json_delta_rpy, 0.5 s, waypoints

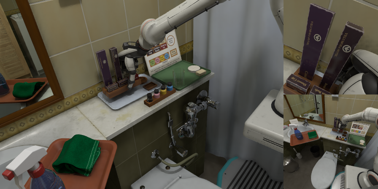R 698 328 62, 5 26 -96, 99 -16 1, 39, tips 21 24 177, 21 107 178, 9 63 90, -14 60 80, -31 60 72. Base. Camera -34 878 577, 63 -55 -55, -71 -69 -12

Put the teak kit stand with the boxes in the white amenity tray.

{"arm": {"position": {"x": 5.5, "y": -3.7, "z": -22.9}, "rotation": {"roll": 0.1, "pitch": -0.7, "yaw": -0.4}, "grip": 0.18, "thumb": {"thumb_x": 2.2, "thumb_y": 32.2, "thumb_z": -6.4}, "index": {"index_x": 3.7, "index_y": -30.5, "index_z": -6.8}, "middle": {"middle_x": 0.0, "middle_y": 0.0, "middle_z": -0.1}, "ring": {"ring_x": -0.2, "ring_y": 0.3, "ring_z": -0.1}, "little": {"little_x": 0.6, "little_y": 0.0, "little_z": -0.2}}, "base": {"forward": 0.1, "left": 0.0, "turn_left": 0.0}}
